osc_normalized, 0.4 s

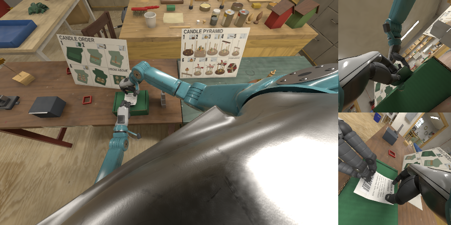R 559 -79 84, 3 2 -100, 77 64 4, 22, tips 15 21 124, 15 72 126, 6 44 75. L 487 -35 92, 75 -43 -50, -41 29 -87, 0, tips 16 -42 124, 21 -54 125, 4 -53 126. Base. Camera 79 -36 649, 38 -26 -89, -56 -83 0

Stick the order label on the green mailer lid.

[0.000, -0.002, -0.017, 0.000, 0.000, 0.000, 0.54, 0.000, 0.000, 0.000, 0.000, 0.000, 0.000, 0.000, 0.000, 0.000, 0.000, 0.000, 0.000, 0.000, 0.000, 0.000, 0.99, 0.000, 0.000, 0.000, 0.000, 0.000, 0.000, 0.000, 0.000, 0.000, 0.000, 0.000, 0.000]
